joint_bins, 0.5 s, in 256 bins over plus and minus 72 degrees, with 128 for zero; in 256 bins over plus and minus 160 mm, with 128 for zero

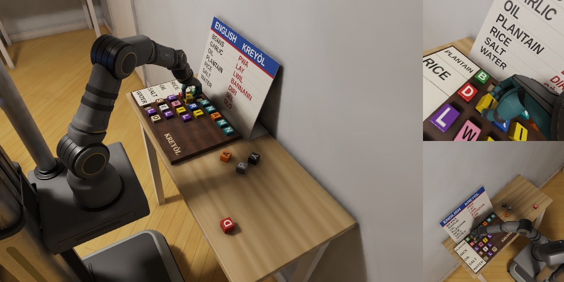R joints -18 29 17 96 -25 31 54, 485 282 53, -22 20 -96, 98 1 -22, 26, tips 12 20 104, 18 58 105, 3 59 105. Torso joints 468. Base. Camera 102 -632 755, 34 64 -69, 88 -47 0

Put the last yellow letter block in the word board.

128 129 128 129 121 127 134 35 128 128 128 128 128 128 128 128 128 128 128 128 128
